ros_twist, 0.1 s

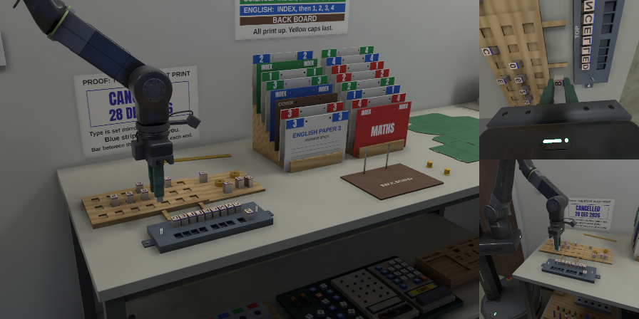R 465 -286 928, -1 0 -100, -40 -92 0, 19. Base. Camera -112 -1001 1343, 72 60 -36, 64 -77 0

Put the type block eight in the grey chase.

twist: {linear: {x: 0.122, y: -0.201, z: -0.005}, angular: {x: 0.00, y: 0.00, z: 0.00}}
gripper: {position: 0.000}
cmd_vel: {linear: {x: 0.000, y: 0.000}, angular: {z: 0.00}}
